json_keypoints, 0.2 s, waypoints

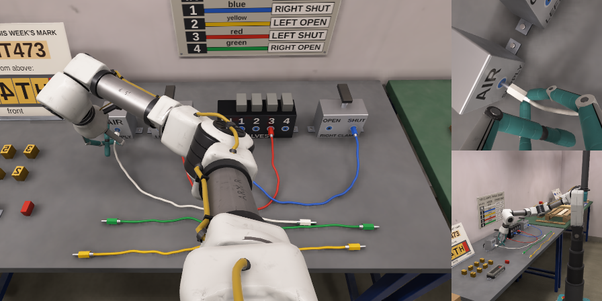R 682 67 898, 39 -5 -92, -91 12 -40, 34, tips 0 53 154, 9 2 199, -8 2 200. Base. Camera 40 -193 1594, 62 -7 -78, -13 -99 -2
{"arm": {"points": [635.3, 73.2, 1008.1, 707.2, 63.8, 908.7, 657.7, 70.4, 887.2], "thumb": [0.0, 53.2, 154.1], "index": [8.7, 2.3, 199.2], "middle": [-8.3, 2.2, 199.6]}, "base": [0.0, 0.0, 0.000]}

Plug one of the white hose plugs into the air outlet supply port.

{"arm": {"points": [641.0, 73.9, 1009.9, 706.3, 65.3, 907.6, 670.4, 70.2, 891.9], "thumb": [0.0, 53.3, 154.5], "index": [-3.1, 1.1, 195.3], "middle": [3.7, 1.7, 195.9]}, "base": [-0.1, 0.1, 0.000]}
